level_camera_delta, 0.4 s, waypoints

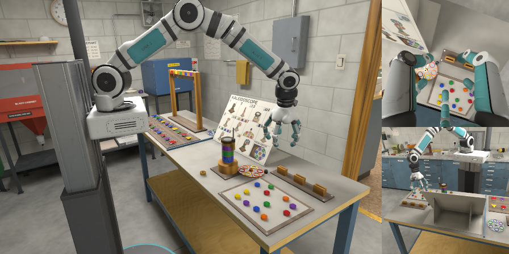R 352 364 871, 6 98 17, -13 18 -98, 86, tips 0 -51 147, 49 -16 146, 30 41 147, -30 41 147, -49 -16 147. Base. Camera 535, -2 32 95, 100 6 0

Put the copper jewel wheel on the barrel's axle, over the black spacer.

R454525517489463500468t500517500i484506500m490486500r510486500l517506500 B500500500
